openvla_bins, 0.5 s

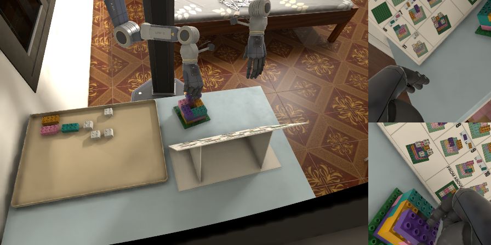R 30 -120 959, -23 60 77, 41 77 -49, 14, tips 15 26 124, 15 66 125, 7 45 63, -10 43 56, -22 42 51. L 285 -253 1018, -3 54 84, -3 -84 54, 96, tips 15 12 123, 21 -106 124, 4 -106 125, -12 -107 122, -28 -104 102. Base. Camera 836, 4 -55 -84

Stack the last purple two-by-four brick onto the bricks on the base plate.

127 132 133 131 130 127 0 128 128 128 128 128 128 128 128 128 128 128 128 128 128 128 128 128 128 128 128 128 255 128 128 128 128 128 128 128 128 128 128 128 128 128 128 128 128 128 128
